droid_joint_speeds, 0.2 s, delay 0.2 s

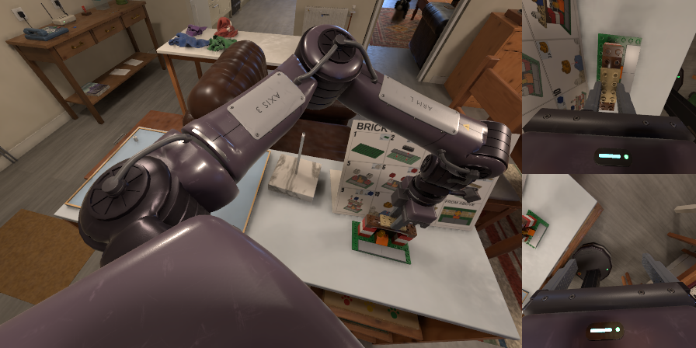R joints -22 141 33 102 -77 42 138, 471 -304 352, 3 -1 -100, -10 -100 1, 110. L joints 103 13 -118 76 -68 17 102, 552 68 108, 0 0 -100, -78 -63 0, 25. Torso joints 768. Base. Head 54 50. Camera 102 60 634, 37 52 -77, 81 -59 0

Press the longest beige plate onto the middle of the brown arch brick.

[-0.02, 0.01, 0.00, -0.02, 0.01, 0.00, -0.01, 0.00, -0.07, -0.02, -0.02, -0.04, 0.04, -0.04, -0.01, 1.00, 0.000, 0.000, 0.000, 0.00, 0.00, 0.00]
